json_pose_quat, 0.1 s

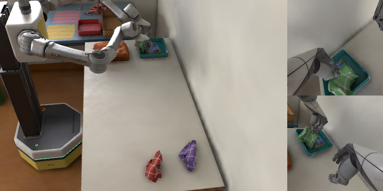R 748 -20 166, 0 0 -100, 91 42 0, 44, tips 14 21 134, 25 80 135, 6 80 135, -11 81 131. L 798 193 134, -1 0 -100, -99 11 1, 0, tips 17 -42 136, 23 -56 136, 7 -55 135, -11 -52 132. Base. Camera 500 -1682 1288, 12 73 -68, 99 -14 2
{"right": {"position": [0.748, -0.020, 0.166], "rotation": [0.001, -0.538, -0.843, 0.000], "gripper": 0.044, "thumb": [0.014, 0.021, 0.134], "index": [0.025, 0.080, 0.135], "middle": [0.006, 0.080, 0.135], "ring": [-0.011, 0.081, 0.131]}, "left": {"position": [0.798, 0.193, 0.134], "rotation": [0.002, 0.665, -0.747, -0.003], "gripper": 0.000, "thumb": [0.017, -0.042, 0.136], "index": [0.023, -0.056, 0.136], "middle": [0.007, -0.055, 0.135], "ring": [-0.011, -0.052, 0.132]}, "base": [0.000, 0.000, 0.000]}

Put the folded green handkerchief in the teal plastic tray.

{"right": {"position": [0.748, -0.019, 0.166], "thumb": [0.013, 0.020, 0.134]}, "left": {"position": [0.815, 0.193, 0.119], "rotation": [-0.001, 0.666, -0.746, -0.001], "thumb": [0.021, -0.070, 0.124], "index": [0.021, -0.039, 0.129], "middle": [0.006, -0.049, 0.132]}}
